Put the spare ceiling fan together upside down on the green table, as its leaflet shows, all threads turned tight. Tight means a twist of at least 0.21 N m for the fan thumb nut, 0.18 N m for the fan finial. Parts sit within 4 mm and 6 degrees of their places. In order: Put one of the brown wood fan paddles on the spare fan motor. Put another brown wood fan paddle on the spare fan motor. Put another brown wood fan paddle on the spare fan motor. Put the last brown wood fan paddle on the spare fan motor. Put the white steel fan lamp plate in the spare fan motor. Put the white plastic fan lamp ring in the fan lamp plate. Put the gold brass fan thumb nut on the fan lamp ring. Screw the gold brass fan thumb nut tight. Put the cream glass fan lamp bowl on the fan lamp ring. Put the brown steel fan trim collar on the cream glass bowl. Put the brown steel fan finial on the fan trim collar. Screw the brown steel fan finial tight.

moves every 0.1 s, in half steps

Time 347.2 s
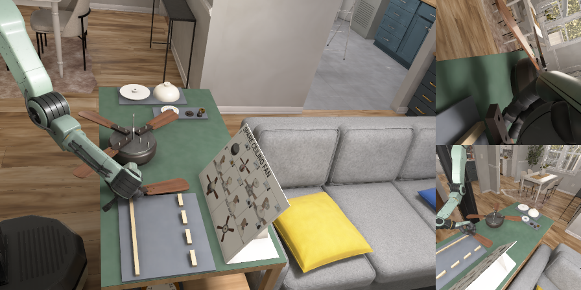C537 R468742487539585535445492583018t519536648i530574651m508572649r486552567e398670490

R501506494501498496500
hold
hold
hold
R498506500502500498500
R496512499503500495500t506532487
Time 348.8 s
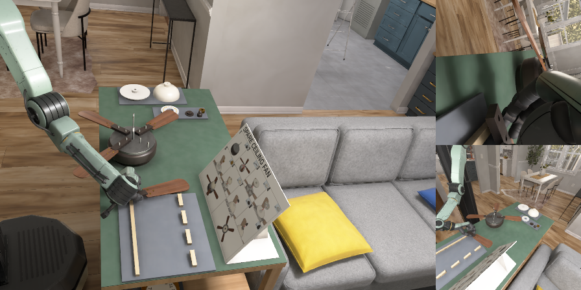C537 R468745486544582537443493582018t519536648i531574651m508572649r486552567e398669488

Rt500499500i499500500m500501500
Ri499500500
Ri500501500m500502500
Rt501500500
Rt500498500i500502500m500503500
Rt501494500i500507499m500507500r500498503
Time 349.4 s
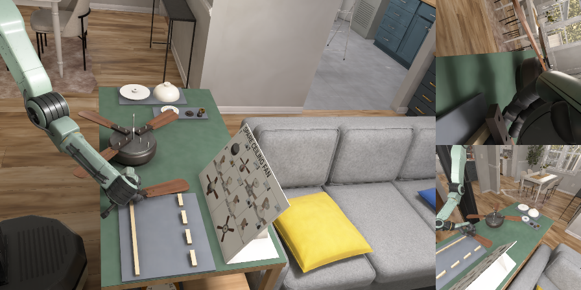C537 R468745486544582537443493582023t519534648i530576651m508574649r486552567e398669488

Rt501489500i500511499m500510501r500497507
Rt501492500i500509499m500509501r500497508
Rt500497500r500499507
Rm500503500r500500505
Ri501500500r500500504
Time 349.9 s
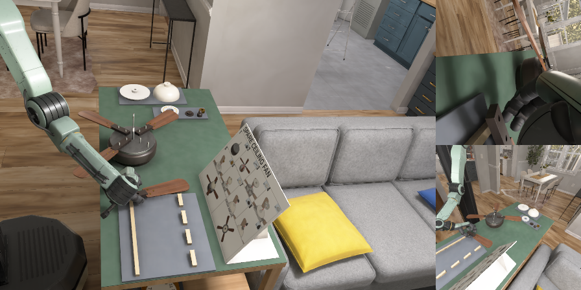C537 R468745486544582537443493582043t519525648i530587650m508586650r486549577e398669488

hold
R500500500500500502500i500499500
R502496502490502508500
R505490505480502516500t500501500
R507488508477502522500
